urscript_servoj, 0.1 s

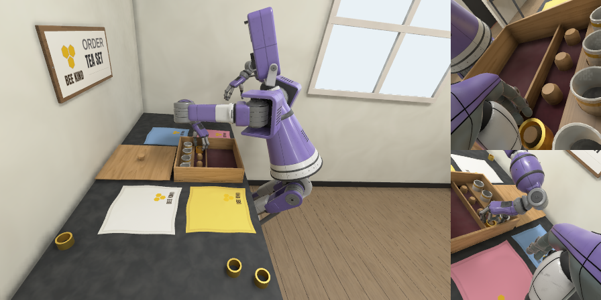R joints 40 86 12 127 114 -76 -17, 365 -260 282, 0 0 -100, 53 85 0, 96, tips 15 -12 123, 21 106 124, 4 106 125, -13 107 122. L joints 110 19 -103 82 114 -97 -128, 414 64 48, 0 0 -100, 99 -17 0, 48, tips 15 -14 125, 24 -78 126, 6 -75 125, -10 -43 56. Torso joints 410. Base. Camera -171 985 648, 36 -79 -49, -88 -46 10
servoj([0.6990, 1.5088, 0.2166, 2.2221, 1.9888, -1.3313, -0.3041]) # right
rq_move(0) # right
set_thumb([0.015, -0.012, 0.123]) # right
set_index([0.021, 0.106, 0.124]) # right
set_middle([0.004, 0.106, 0.125]) # right
set_ring([-0.013, 0.107, 0.122]) # right
servoj([1.9201, 0.3365, -1.7899, 1.4377, 1.9928, -1.6858, -2.2290]) # left
rq_move(129) # left
set_thumb([0.015, -0.014, 0.125]) # left
set_index([0.024, -0.078, 0.126]) # left
set_middle([0.006, -0.075, 0.125]) # left
set_ring([-0.010, -0.043, 0.056]) # left
set_torso([0.410])
set_base([0.000, 0.000, 0.0000])

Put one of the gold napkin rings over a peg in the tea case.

servoj([0.6986, 1.5016, 0.2222, 2.2232, 1.9856, -1.3388, -0.3011]) # right
servoj([1.9427, 0.3397, -1.7973, 1.4539, 2.0135, -1.6852, -2.2206]) # left
rq_move(119) # left
set_middle([0.005, -0.082, 0.126]) # left
set_ring([-0.010, -0.042, 0.056]) # left
set_base([0.000, 0.000, 0.0001])
